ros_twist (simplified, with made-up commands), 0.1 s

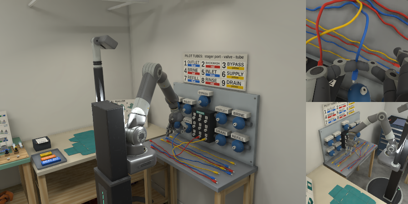R 560 168 142, 17 -11 -98, -33 93 -16, 0, tips 0 -12 157, 30 95 176, 0 7 160, -30 95 176. Base. Camera -611 -1155 810, 56 80 -23, 81 -58 -4

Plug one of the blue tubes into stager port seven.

twist: {linear: {x: 0.009, y: -0.095, z: -0.047}, angular: {x: -0.22, y: -0.14, z: -0.63}}
gripper: {position: 0.000}
thumb: {thumb_x: 0.000, thumb_y: 0.000, thumb_z: 0.000}
index: {index_x: 0.000, index_y: 0.000, index_z: 0.000}
middle: {middle_x: 0.000, middle_y: 0.000, middle_z: 0.000}
ring: {ring_x: 0.000, ring_y: 0.000, ring_z: 0.000}
cmd_vel: {linear: {x: 0.000, y: 0.000}, angular: {z: 0.00}}
